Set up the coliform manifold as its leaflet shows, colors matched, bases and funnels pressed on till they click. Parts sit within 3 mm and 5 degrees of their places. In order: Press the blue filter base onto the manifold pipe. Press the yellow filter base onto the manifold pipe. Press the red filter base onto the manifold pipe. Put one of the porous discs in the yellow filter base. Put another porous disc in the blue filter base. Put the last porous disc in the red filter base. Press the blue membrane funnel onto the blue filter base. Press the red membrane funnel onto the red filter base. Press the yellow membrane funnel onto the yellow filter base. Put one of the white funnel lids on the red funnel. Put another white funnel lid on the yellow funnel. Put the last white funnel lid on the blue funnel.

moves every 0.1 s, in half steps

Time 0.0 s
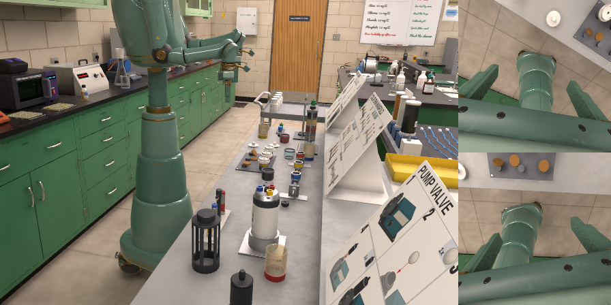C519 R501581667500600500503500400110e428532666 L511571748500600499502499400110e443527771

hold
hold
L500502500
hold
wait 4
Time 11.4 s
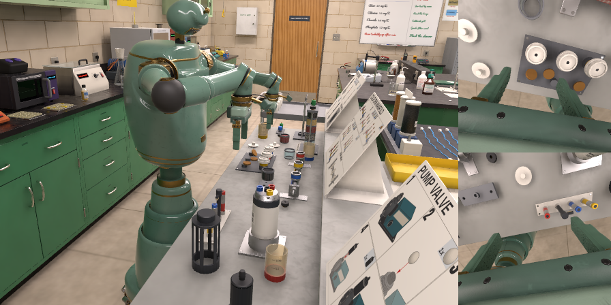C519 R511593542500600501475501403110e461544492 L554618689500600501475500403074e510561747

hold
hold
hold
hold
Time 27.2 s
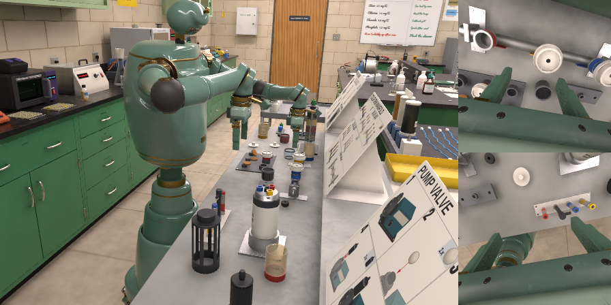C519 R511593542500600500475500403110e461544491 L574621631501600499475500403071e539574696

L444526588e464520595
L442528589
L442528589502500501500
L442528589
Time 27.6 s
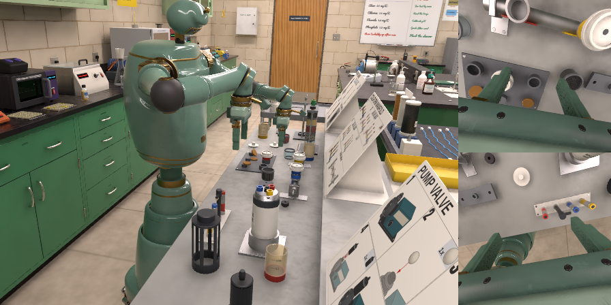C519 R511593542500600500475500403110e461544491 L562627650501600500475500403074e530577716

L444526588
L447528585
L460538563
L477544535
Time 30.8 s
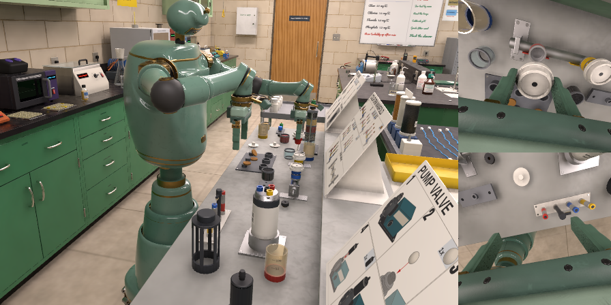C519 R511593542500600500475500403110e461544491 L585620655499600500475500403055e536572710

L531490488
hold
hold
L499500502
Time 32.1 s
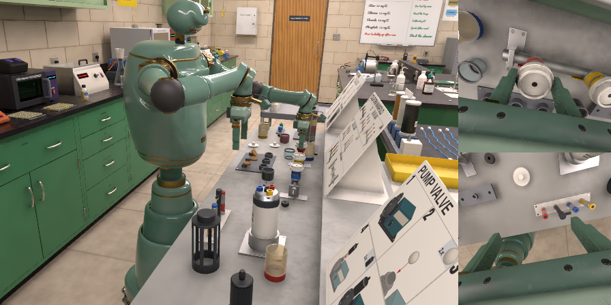C519 R511593542500600500475500403110e461544491 L587633654500600500475500403055e535577705

L500530500
L500528500
L500526500
L500510500
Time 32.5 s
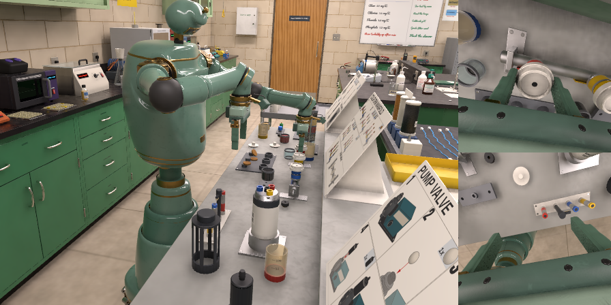C519 R510593542500600500475500403110e461544491 L587635654500600500475500403055e535579704

L500496500
L500492500
hold
hold
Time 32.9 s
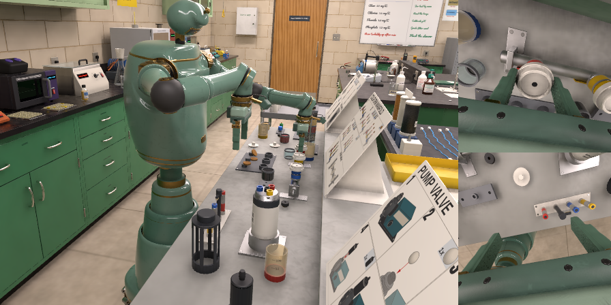C519 R511593542500600500475500403110e461544491 L587635654500600500475500403055e535579704

hold
L500492500500500500516
hold
hold
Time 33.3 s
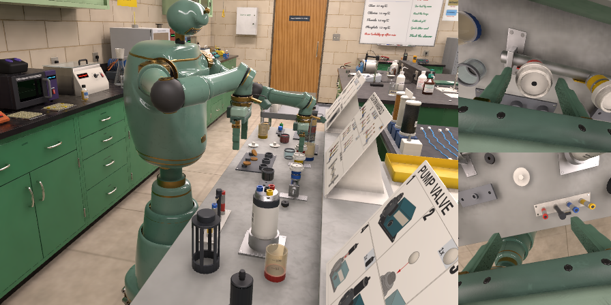C519 R511593542500600500475500403110e461544491 L587634654500600500475500403071e535578704

hold
L499496502
L500476500
L497452500
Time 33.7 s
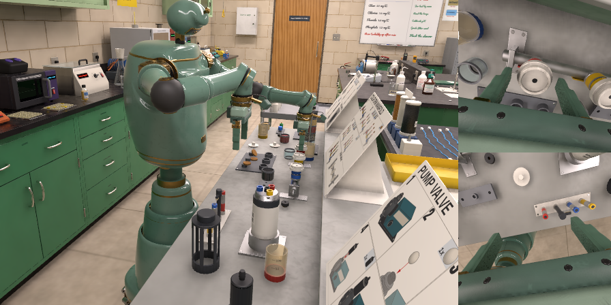C519 R511593542500600500475500403110e461544491 L587630654500600500475500403071e535577705

L484440508503504510500
L469446522507506522496
L449478540510506527500
L432512554510508527496e487500535
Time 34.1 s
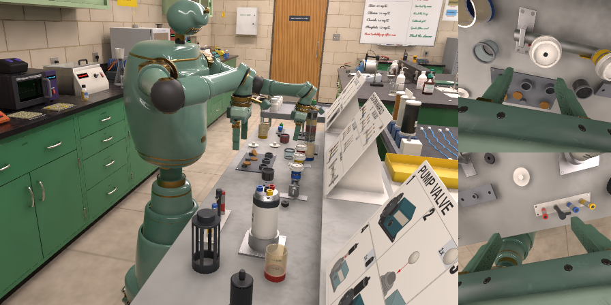C519 R511593542500600500475500403110e461544491 L579623660486599506471502404062e537571708

L423530563509508529500
L421534566509506529497
L422534565510506527500
L420534563510508527496
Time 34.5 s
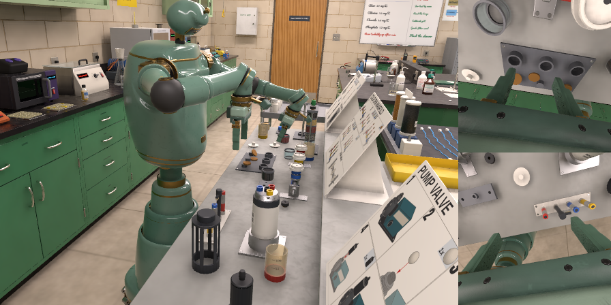C519 R511593542500600500475500403110e461544491 L563630674468594514466502406055e532572719

L419534565509508529500
L423536563509506529500
L430546556511506530500e478520517
L438556549511508530500
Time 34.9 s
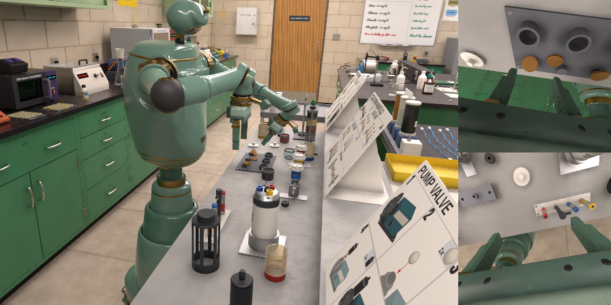C519 R511593542500600500475500403110e461544491 L547639687450584522460501408056e526574726

L461556531510508524500
L480550515507506517497
L491530506503502510500
hold
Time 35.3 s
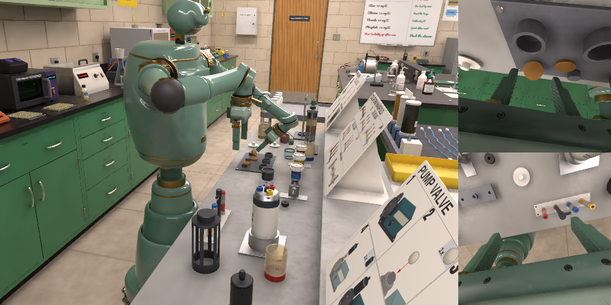C519 R511593542500600500475500403110e461544491 L543648690441576527457500410053e526579722

hold
L500500500
hold
hold
hold
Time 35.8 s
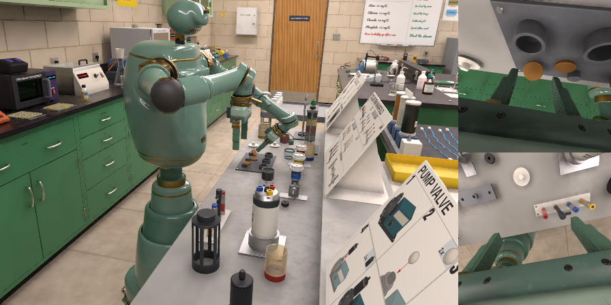C519 R511593542500600500475500403110e461544491 L543648690442577527457500410053e526580722

L490512507
L480526515
L475530514
L480524510
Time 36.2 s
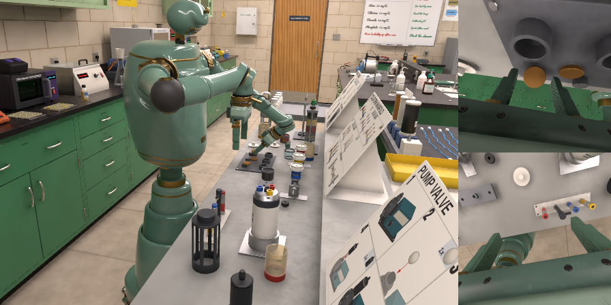C519 R511593542500600500475500403110e461544491 L539653693442577527457500410053e523582724

L489514505
hold
hold
L498498499500500500460
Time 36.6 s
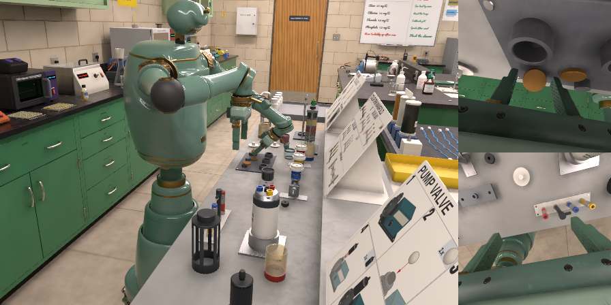C519 R511593542500600500475500403110e461544491 L538655693442577527457500410053e522583724

L498498499500500500460
L499498502500500500460
L499500502500500500490
L500496500500500500490
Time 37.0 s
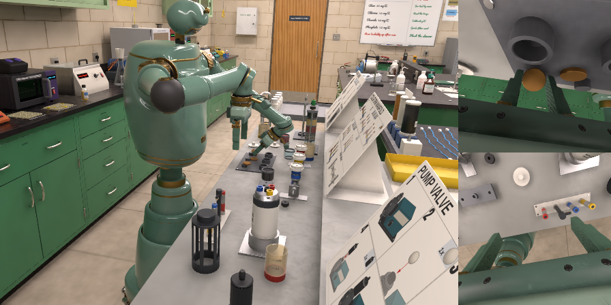C519 R511593542500600500475500403110e461544491 L538654693442577527457500410036e522583724

L508476496500500497490
L516452492499500494500
L523432477496496485500
L531424463491494474500e504464522
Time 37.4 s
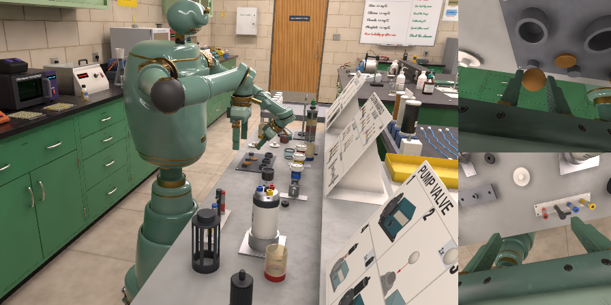C519 R511593542500600500475500403110e461544491 L542643689449582524459502409036e524577727

L536434442489494470500e508478506
L543450425489494470500
L550462413489494470500
L551470408488494472500
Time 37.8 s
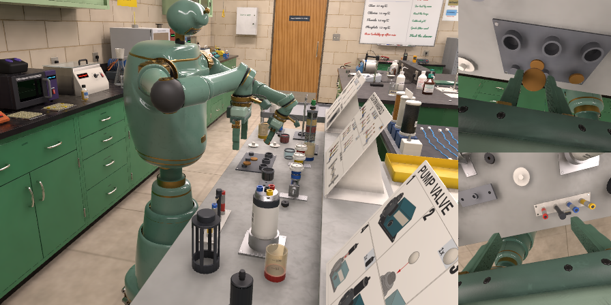C519 R511593542500600500475500403110e461544491 L552633673468593515463503407036e527574725

L549472407487494471500
L549470407488494469500
L550470406489494470500e524510446
L551472408489494470500
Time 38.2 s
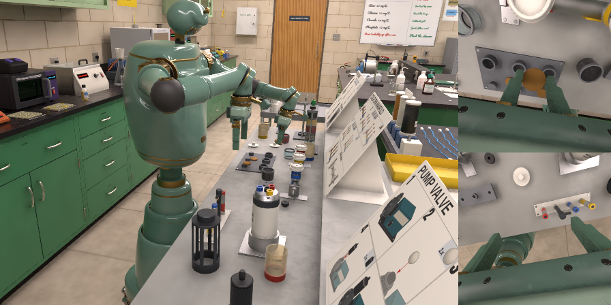C519 R511593542500600500475500403110e461544491 L563626652488599506468502405036e533575714

L551472408488494469500
L551470408488494469500
L551468408489496470500
L548470412491496471500
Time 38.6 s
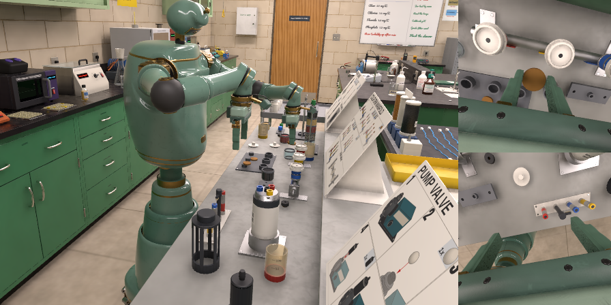C519 R511593542500600500475500403110e461544491 L574620632510599499473501404036e538575700

L541474426491496474500
L531480443492496480500
L517490470495498489500
L506496492
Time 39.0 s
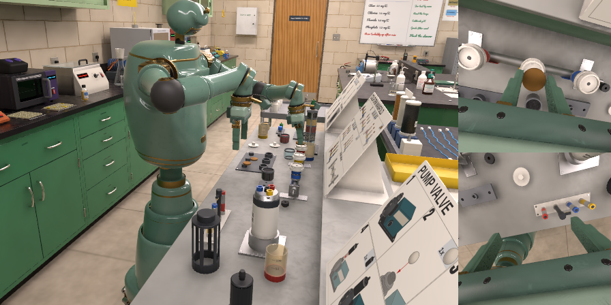C519 R511593542500600500475500403110e461544491 L580616622521598495475500403036e540575691

L500500503498500499500
L499500502
L500502500
L500518500e492516497
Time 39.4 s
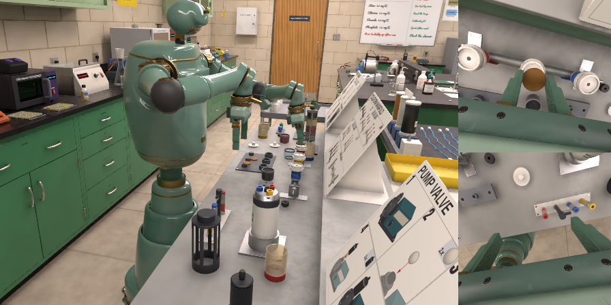C519 R511593542500600500475500403110e461544491 L580617622522597494475500403036e539575691

L499538502
L499546502
L500542500
L500534500
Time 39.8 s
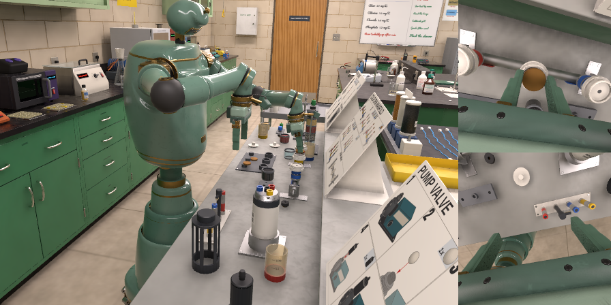C519 R511593542500600500475500403110e461544491 L580626622522597494475500403036e537580690

L497524500500500500515
L499512502
hold
hold
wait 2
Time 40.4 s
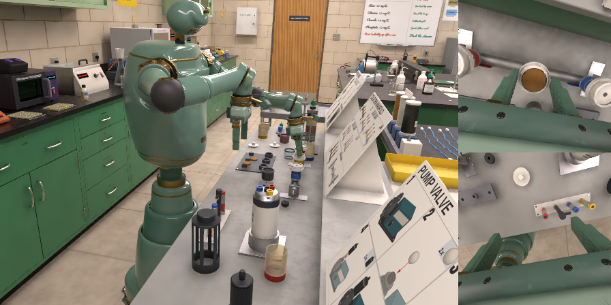C519 R511593542500600500475500403110e461544491 L580629622522597494475500403051e536582690

L492476504
L479458512500500503500
L449474527503500507500
L420502546503500510500
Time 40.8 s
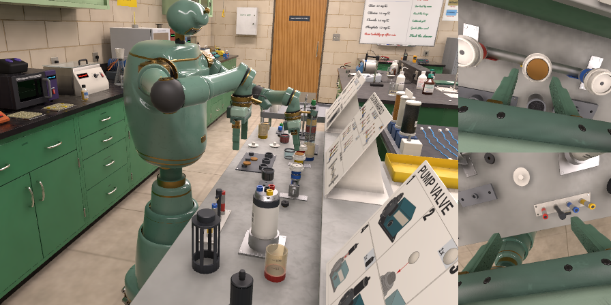C519 R511593542500600500475500403110e461544491 L575624625520598495475500403051e537580695

L404520555503500510500
L403522556503500510500
L400522557503500512500
L402524555503500512500e467510560
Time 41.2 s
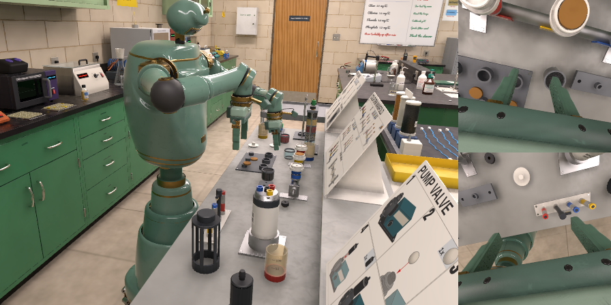C519 R511593542500600500475500403110e461544491 L554628637513599497475500403051e531581710

L400524557503500512500e463510559
L402524558502500511500e462506556
L406534553503500512500
L415546547503500512500
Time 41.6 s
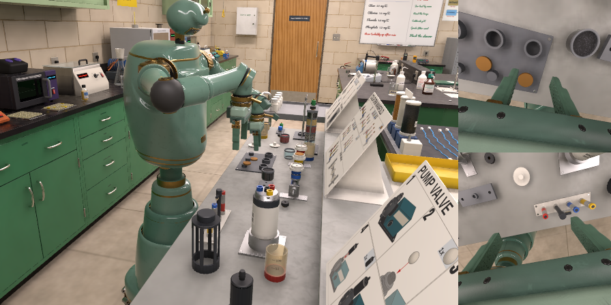C519 R511593542500600500475500403110e461544491 L534634649506600498475500403051e523583722

L444556534503500510500
L471556516503500507500
L488536506
L496512502500500503500
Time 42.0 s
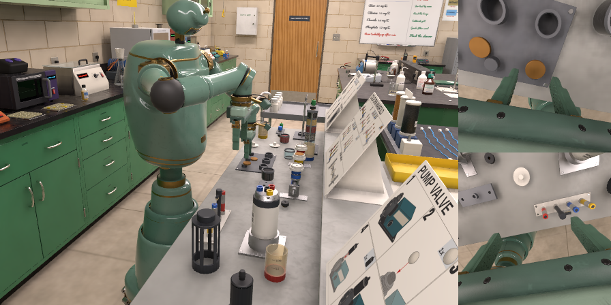C519 R511593542500600500475500403110e461544491 L526645654501600500475500403051e517587726

hold
hold
L498516499
L500534497
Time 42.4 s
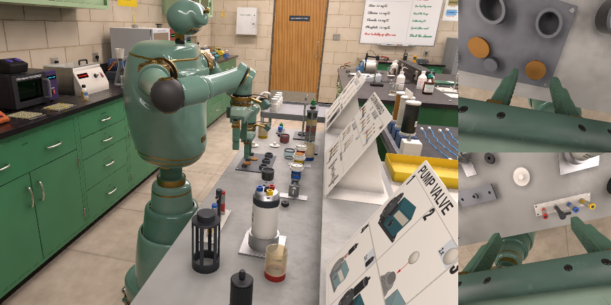C519 R511593542500600500475500403110e461544491 L526646654500600500475500403051e516588726

L500538497
L498532499
L497518500
hold
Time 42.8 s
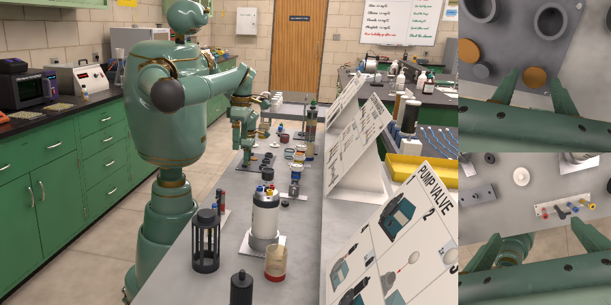C519 R511593542500600500475500403110e461544491 L525653653500600500475500403051e514591725

hold
L500498500500500500460
L500498500500500500460
L500500500500500500461
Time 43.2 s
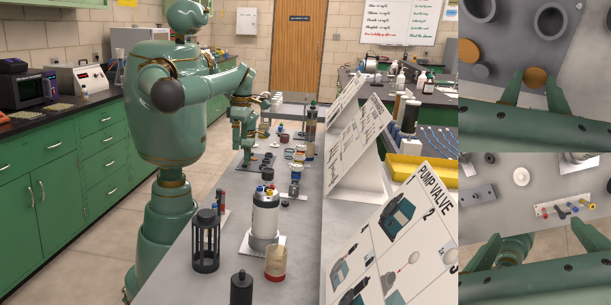C519 R511593542500600500475500403110e461544491 L525653653500600500475500403036e514591725

hold
L500494500
L500472500
L501448498
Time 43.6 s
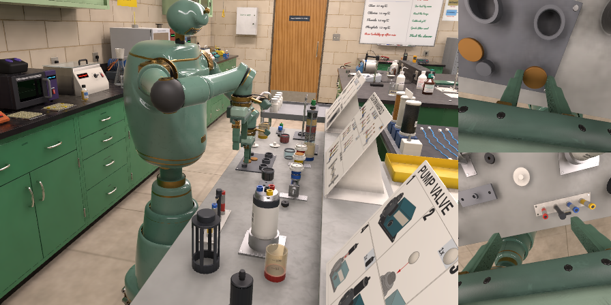C519 R511593542500600500475500403110e461544491 L526649653500600500475500403036e515590725

L509426487
L522416469
L537430448
L550448430500500500500
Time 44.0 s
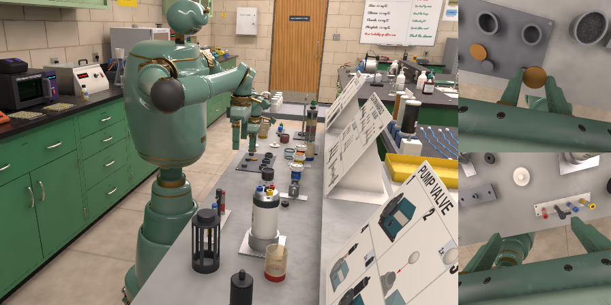C519 R511593542500600500475500403110e461544491 L532634645500600500475500403036e525584719

L557462420e548492419
L559468417e542494414
L558472419e536488415
L561472418e530484416
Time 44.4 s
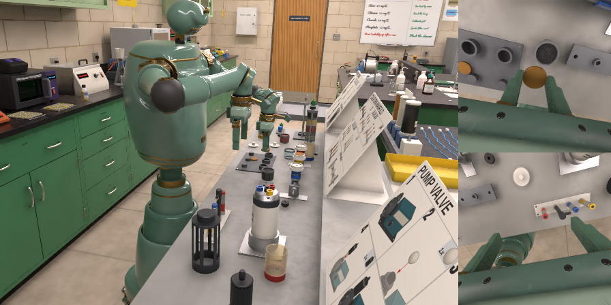C519 R511593542500600500475500403110e461544491 L545627627500600501475500403036e535581701

L561472418e524484414
L561470418e520482411
L558472419
L558472419
